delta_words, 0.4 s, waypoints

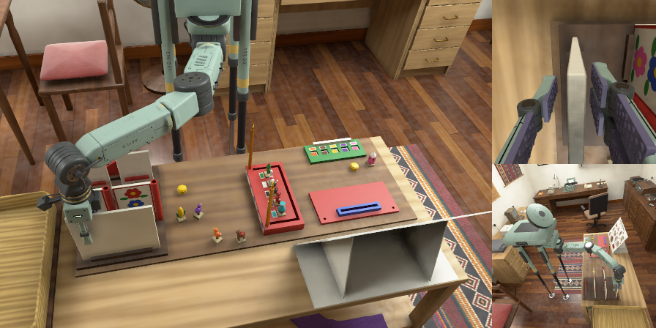R -352 896 582, -6 100 -2, -21 0 98, 32. Base. Camera 1782, 3 74 68, 100 -5 0

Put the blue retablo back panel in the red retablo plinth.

R right 1 down 1 close 32 B500500500
